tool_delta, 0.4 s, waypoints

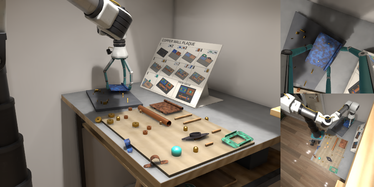R -102 365 1313, 0 100 -1, 95 0 31, 103, tips 0 -64 199, 44 32 200, -44 32 200. Base. Camera 406, 0 29 96, 100 1 0

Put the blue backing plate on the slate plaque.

R501500509500500500485t500518500i491488499m509488499 B500500500
